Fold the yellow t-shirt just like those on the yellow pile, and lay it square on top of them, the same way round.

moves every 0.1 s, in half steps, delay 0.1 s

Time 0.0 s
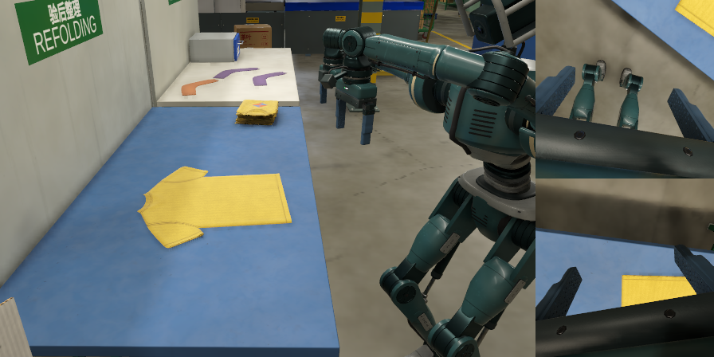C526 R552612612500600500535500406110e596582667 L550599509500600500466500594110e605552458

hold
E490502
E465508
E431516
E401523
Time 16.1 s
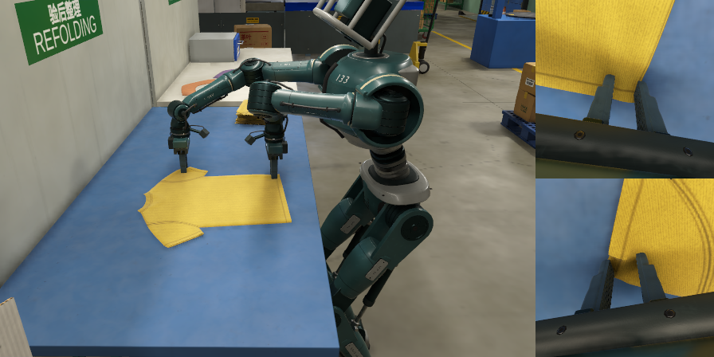C526 R425670617500600500509500400026e486592654 L505671604500600499492500600020e497583537

R501508490 L499504492
hold
hold
hold
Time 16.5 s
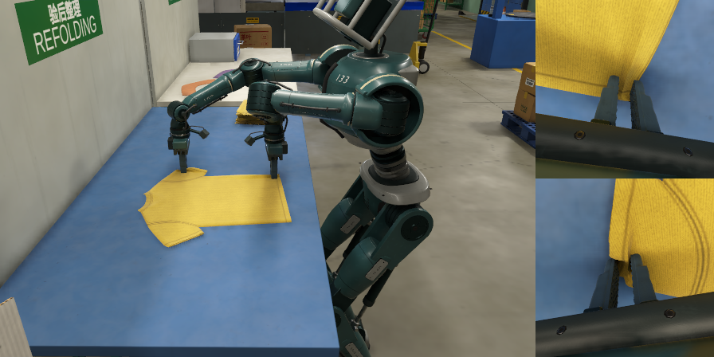C526 R425670615499600500509500400016e486592653 L505671603500600500492500600015e497583535

hold
R502508498500500498503
hold
hold
R502508500500500500497
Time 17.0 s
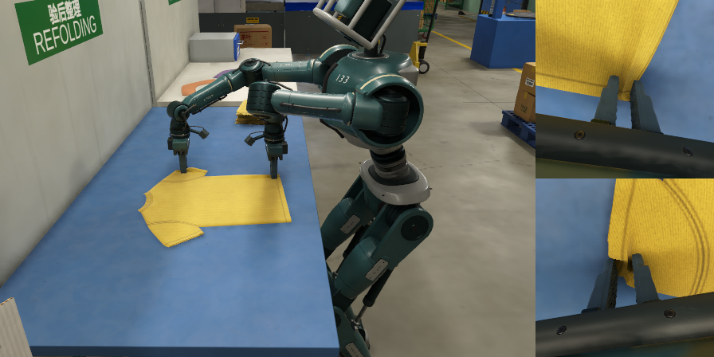C526 R425670615500600500509500400019e486592652 L505671603500600501492499600015e497583535

R502508500500500500490 L500506498500500500485
R502508500500500500492
R500508496 L498506496
R501508494500500498495 L498506496
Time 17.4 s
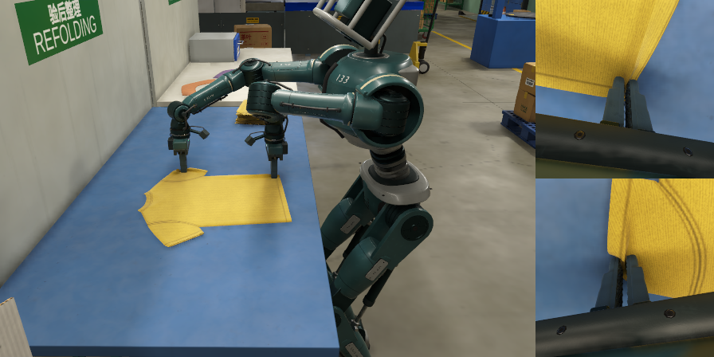C526 R425670615499600500509500400007e486592653 L505671603500600500492500600004e497583535

R501508492 L499506494
L499506494
hold
L500506496
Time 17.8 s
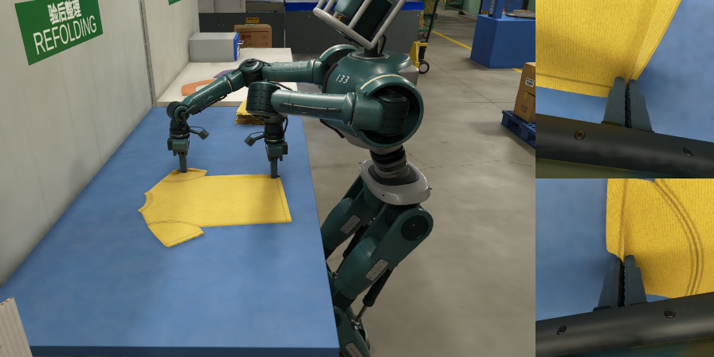C526 R425670614500600500509500400003e485592652 L505671602500600501492499600003e497583534

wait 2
R502506498 L500504498498498500500
R502494496 L500500498
R502480496 L500492498498498500500
R501470494500500502500 L500488498
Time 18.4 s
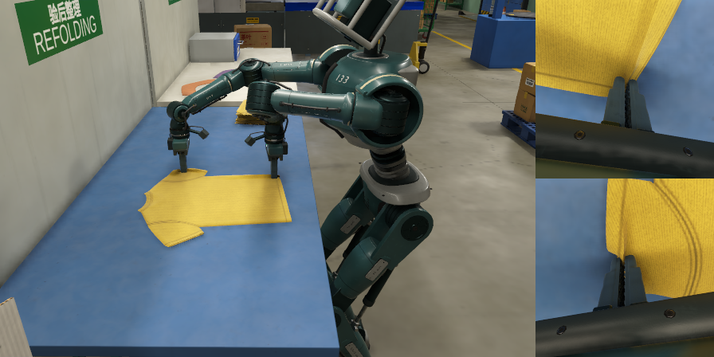C526 R425670614500600500509500400003e486592652 L505671602500600500491500600003e497583534

R501464492 L500486498502500500500
R501464488502500502500 L500488496504500500500
R500462484502500502500 L499486494504500500500
R502460478504500504500 L501486494506500501500
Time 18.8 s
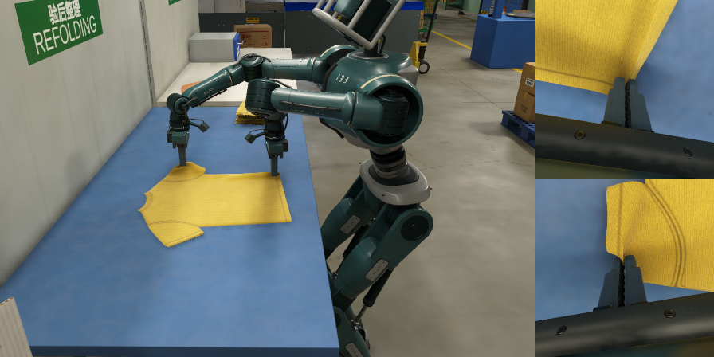C526 R425661612498600501509501400003e486588653 L505668601500600501491499600003e496581533

R501458474504500504500 L501486494506500501500
R503460468505500507500 L501484490508500501500
R502460464507500507500 L501484488510500501500
R503460456507500509500 L501486486512500501500
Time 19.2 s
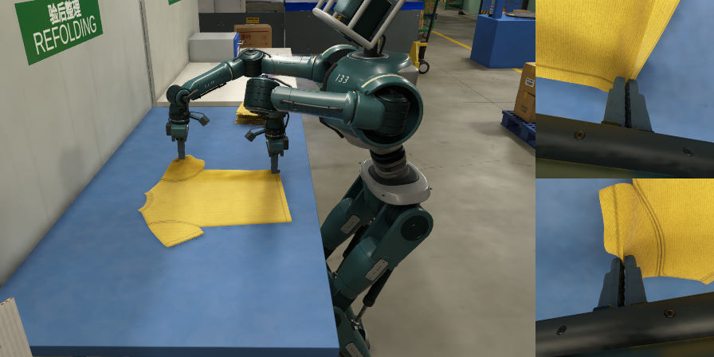C526 R426654607495600503509504400003e485583651 L505665600499600506491494599003e496579528

R503462450507500509500 L501486486512500501500
R506470444509500509500 L500490484514500501500
R506476438509502511500 L500492482516500500500
R505484434509502513500 L500496478516500500500
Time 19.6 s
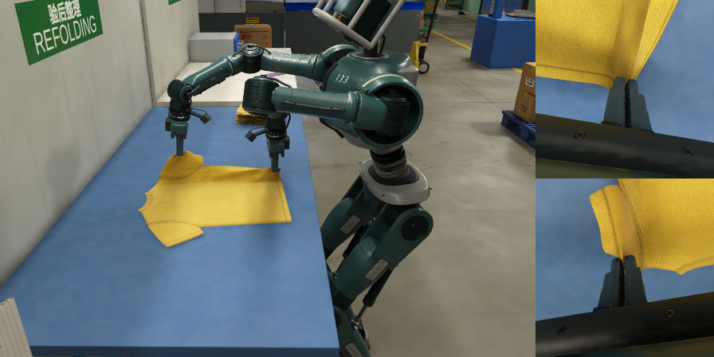C526 R427646595488599510508511401003e484578644 L505662596498599516491483598003e495577520

R505490432511502513500 L502498478516500502500
R505498430511502511500 L502502478516500502500
R505506430511502511500 L502502480518500502500
R505514434509502513500 L500504480516500502500
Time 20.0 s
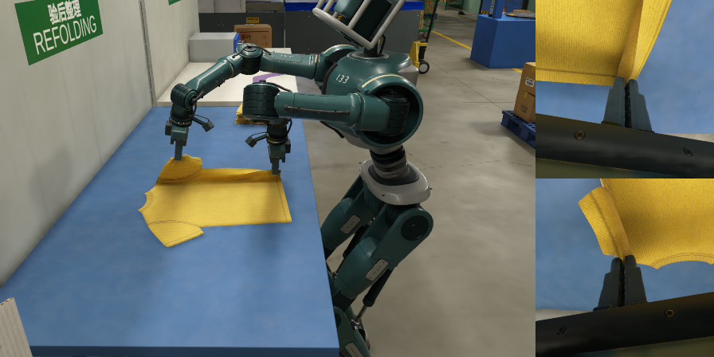C526 R428644580479596518505519402003e483576632 L506661591498596528491472596003e495577509

R505520436509502513500 L502506480516498502500
R504524442509502511500 L502508482514498501500
R506530446507502509500 L502508484514500501500
R505532452507502509500 L499510486512500501500
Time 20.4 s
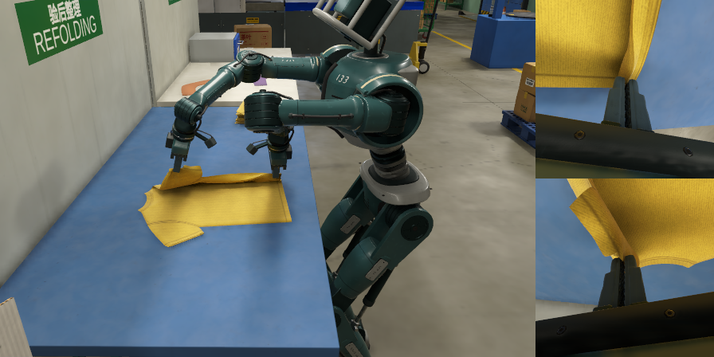C526 R429648567472593524501526403003e484579617 L506662587496592539491461592003e497580499

R502534458505502509500 L501512488510500501500
R503536466505502507500 L501510490510500501500
R503534472505500507500 L501510492508500501500e506510483
R502534478504500504500 L501510492506500501500
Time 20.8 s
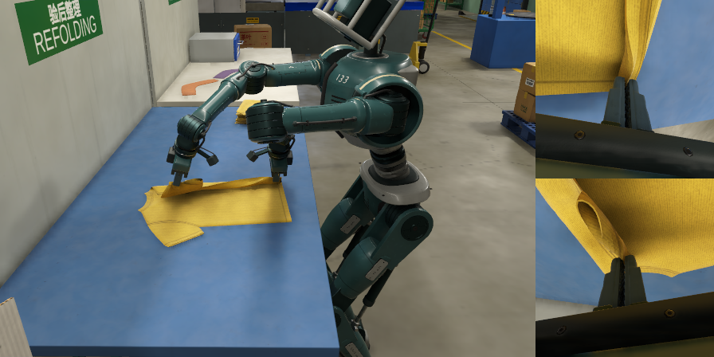C526 R430656559468590529498530405003e487585605 L506665585496589546491454588003e498584492

R500534482502500504500 L501510494504500500500
R499532486502500504500 L500510496504500500500
R501532490 L500508498
R501528494502502502500 L500508498502500500500
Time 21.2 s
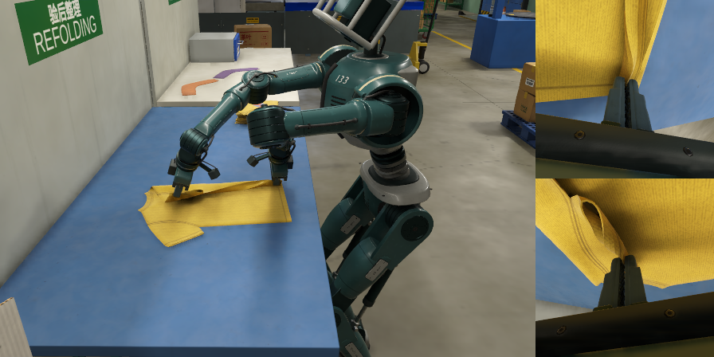C526 R430663555465589530497531405003e489591599 L506667584495587548492451587003e499586490

R500524498 L500508500
R500514498
hold
L500500500
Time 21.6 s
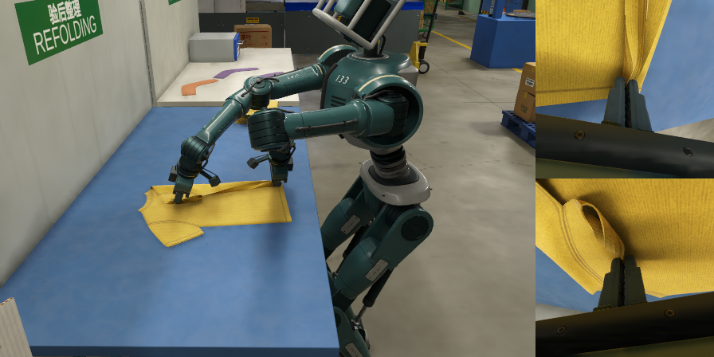C526 R430667554465588531496532405003e491595596 L506668584495587549492451587003e499587489

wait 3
R500498496498498500521 L500498496498502500519
R501496492 L501496492496502500500
R501496488494498497500 L501496488490500499500
R501498486492498497500 L501498486484500498500
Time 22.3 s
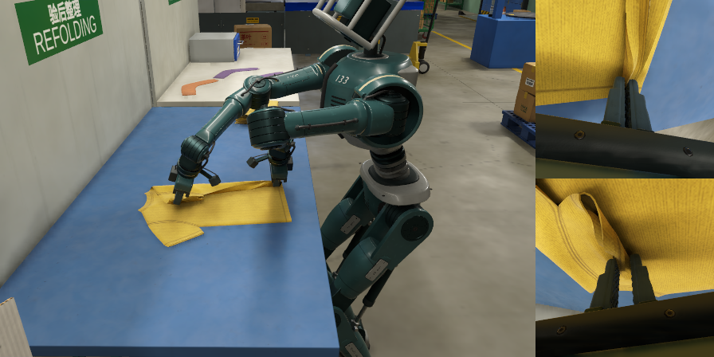C526 R430666554465589530497531405019e491594596 L506667583496588547492452588003e499586489

R499498488490496499500 L501498488480500498500
R501500486488496501500 L501500488482500498500
L501500492490500499500
R500500496496498500500
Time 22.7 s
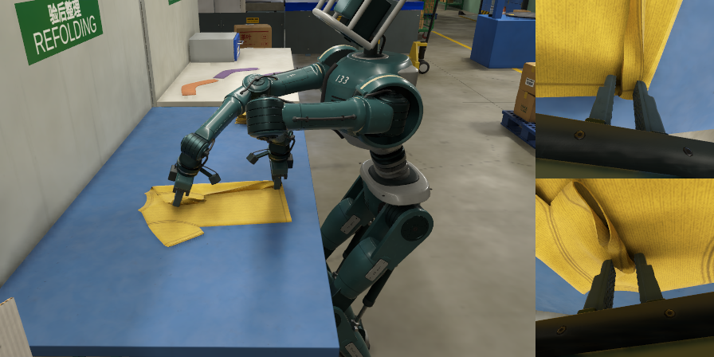C526 R431666551465591523500524403024e490593598 L507667580497593536492464593022e498581494

hold
R500500500
hold
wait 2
R500504498492498499500 L500502498482500498500
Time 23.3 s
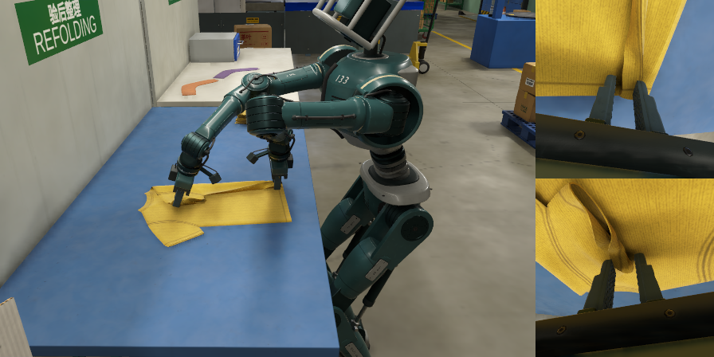C526 R431666551465591521501522403024e489593599 L507667580497594535492465593022e498581494

R501506494484494498500 L501504494466500497500
R499504492478492498500 L503504492462500496500
R499504486478492498500e489488533 L503504486466500496500
R502504478480492498500e493492525 L502502480472500497500
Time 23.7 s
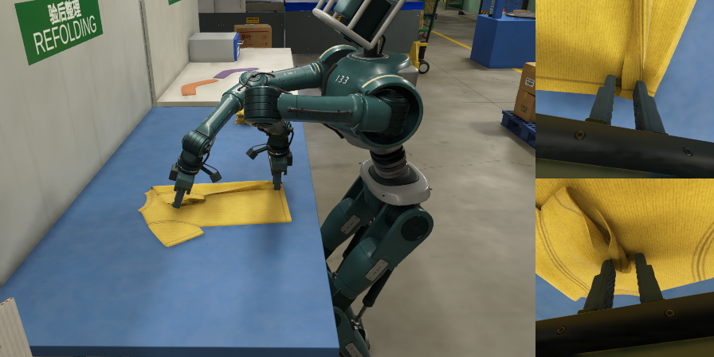C526 R431667550465593511504513401024e487592605 L507668579499599517491483598022e496577504

R502504476482494498500 L502502478476500498500
R502504476488496499500 L503502474486500499500e501488510
R503502474 L503502472
R503500470 L503502470
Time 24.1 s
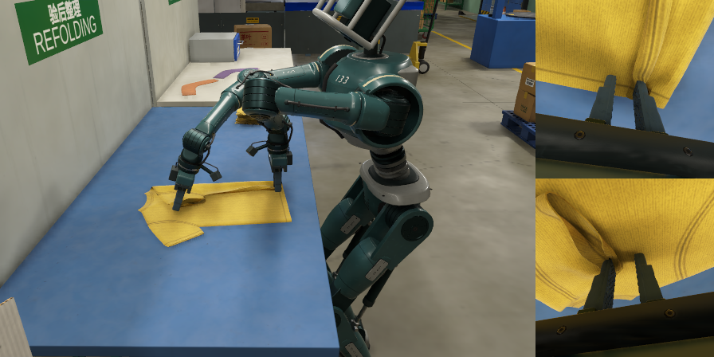C526 R431668545466594498508500400024e486592608 L507668574500600500491500600022e496574510

R503500470 L503500472
R503498472 L503498474
R503498474 L503498474
R502494480496500500500 L500494478
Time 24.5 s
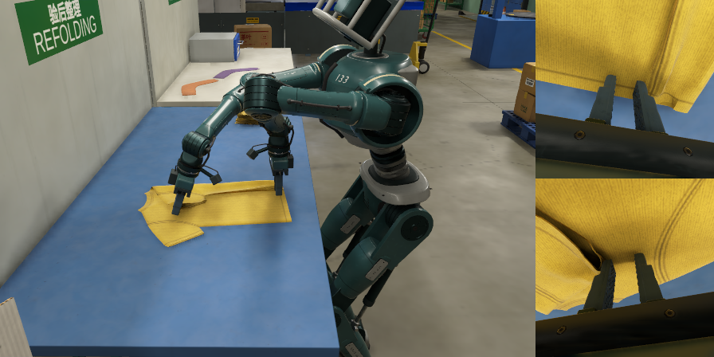C526 R432667539466594497509500400024e488593601 L508668568500600500491500600022e497573505

R502488482494498499500 L500488482
R499478488492496501500 L501480488
R499476490492496501500 L501476490
R499484494494498499500 L501484494
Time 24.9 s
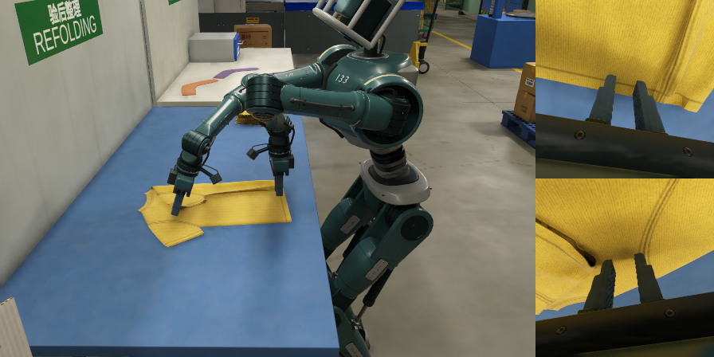C526 R432665535466594493510496401024e489593600 L508666564500600500491500600022e498571500

R500494496 L500494498
hold
hold
R502492520502500498506 L504494482498500502514
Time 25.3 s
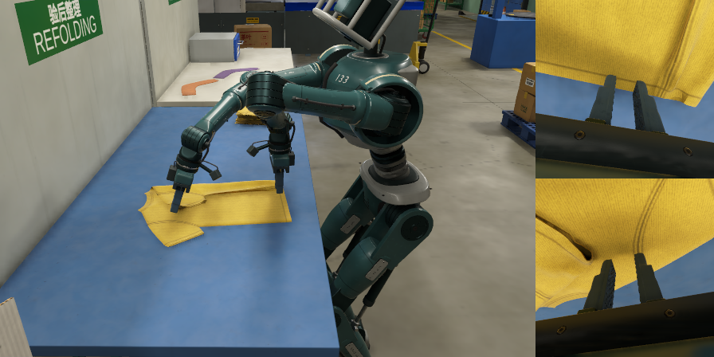C526 R432663534467594490511494401024e488592601 L508664563500600500491500600022e498570499

R504482539502500496500 L506486464
R503478547505502494500 L507482454
R507480545505502492500 L505482452e523476454
R511482545505502492500 L503482452
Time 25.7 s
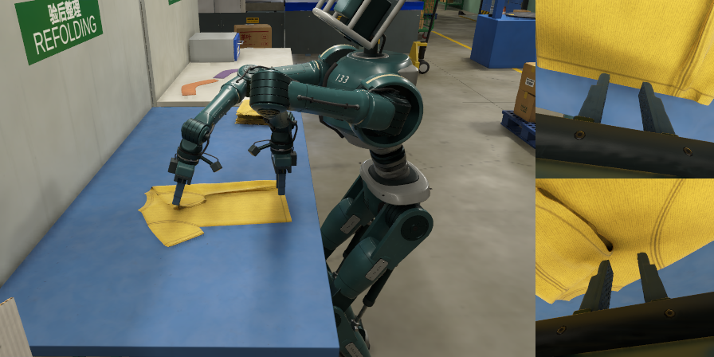C526 R433660540469595492511495401030e486588608 L509661557499600499491501600036e501567493

R515480548505502494500 L501482452
R520482544505502492500 L499482450
R524486543505502492500 L497484447
R530488541505500490500 L493486447500502500500
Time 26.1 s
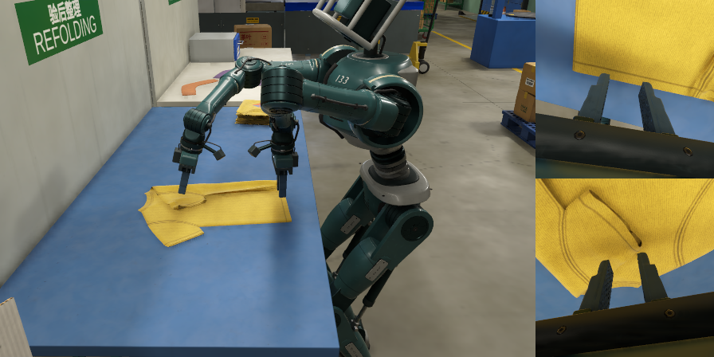C526 R436655551474596496509499400030e484583617 L509657545499600500491500600036e507563482

R536490542503500490500 L490488445
R546492541501500490500 L486488444
R554492542501500488500 L482490442
R562492543501500488500 L474492437e548514441
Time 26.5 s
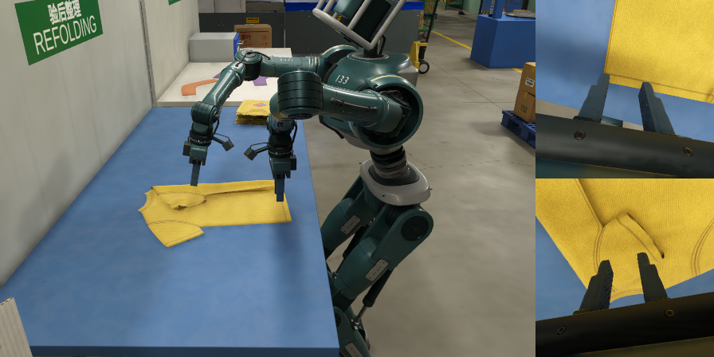C526 R445653560480598498509500400030e483580627 L507654534500600500492500600036e515562470

R566494541501500488500 L469492432e553524437
R569496535501500488500 L461492430e552536441
R572498528501500488500 L453492429e547530455
R579504516501500490500 L446494434e535518469
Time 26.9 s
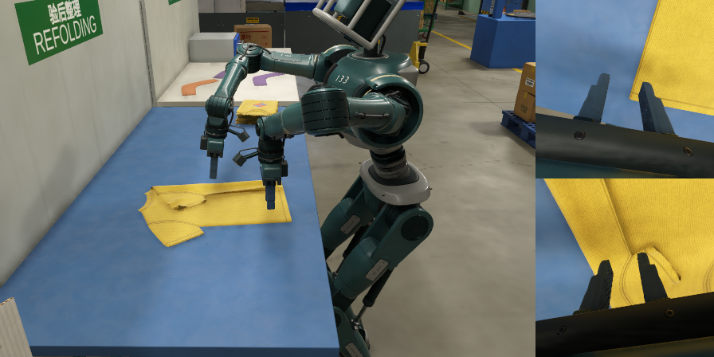C526 R459652568488599499509500400030e483576638 L500652519500600500492500600036e526567457

R584506507501500492500 L441496444
R589506497501500492500 L436498457
R590508487501502492500 L431500469
R587510479501500492500e497498470 L428502476
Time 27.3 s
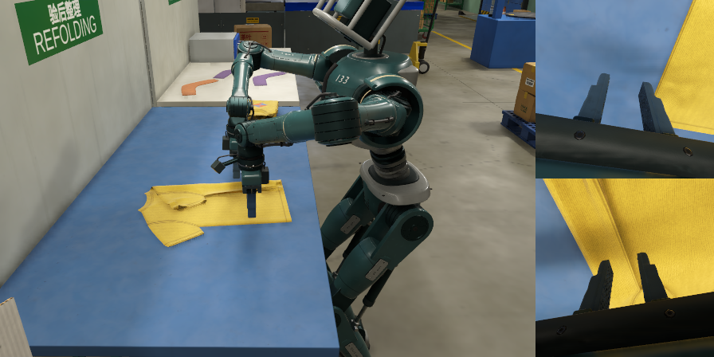C526 R477653569494600499509500400030e484575642 L487652508500600500492500600036e531570453

R579512472501500492500 L426504480
R566510467501500492500 L425504486
R554512463501500494500 L425506488
R542512460 L427508490
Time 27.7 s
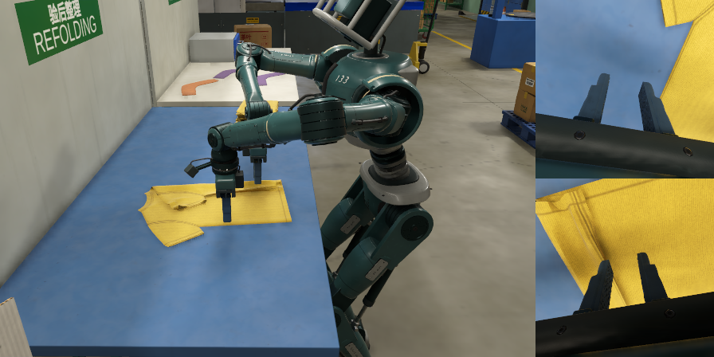C526 R493655563499600500509500400030e483575635 L471652505500600500492500600036e525571457

R535512457 L428510493500498500500
R531512455 L434510495e462506536
R529514455 L440510496
R527516453 L446510496
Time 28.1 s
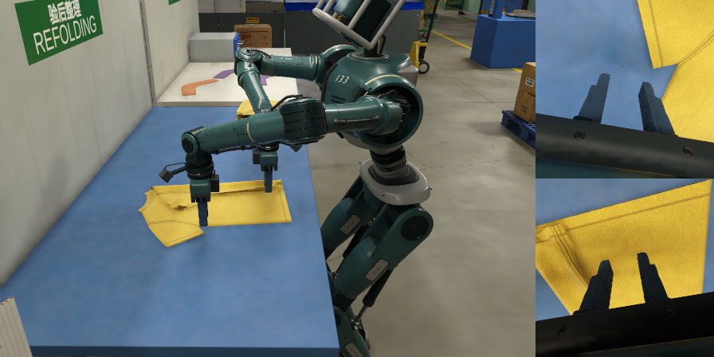C526 R500658554500600500509500400030e483578625 L456655503500600499491501600036e517574464

R525516452 L450514499
R523516452 L453518503
R523514454 L455522507
R521514454 L459524508
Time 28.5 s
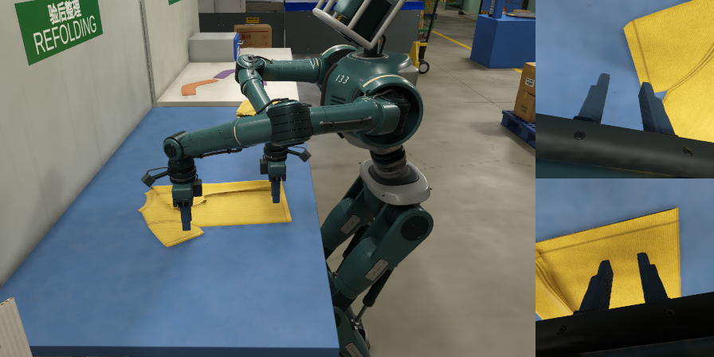C526 R505661545500600500509500400030e484581613 L447657503500600499491501600036e510577471

R519514454 L461526508
R519516454 L461526510
R516516457 L465524510
R509510473 L479516506
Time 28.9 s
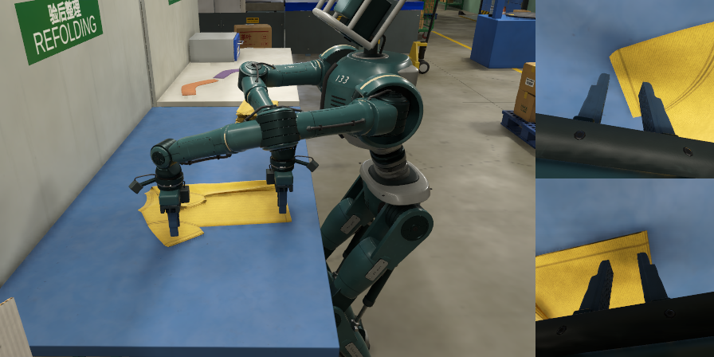C526 R510664534500600500509500400030e487585603 L437663506500600499491501600036e504583479

hold
hold
hold
hold
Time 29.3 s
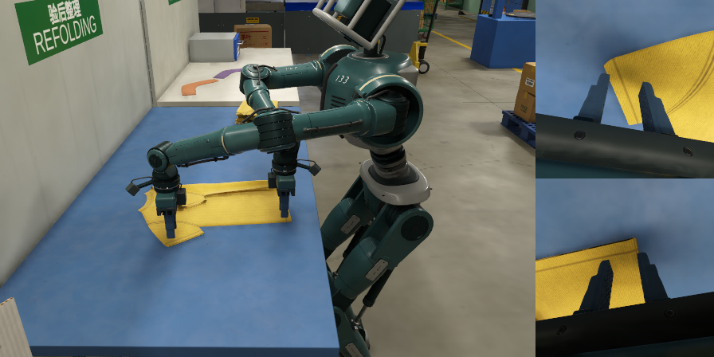C526 R511665532500600500509500400030e489586600 L435665506499600499491501600036e503585482

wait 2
L498498498
hold
L500500500
hold
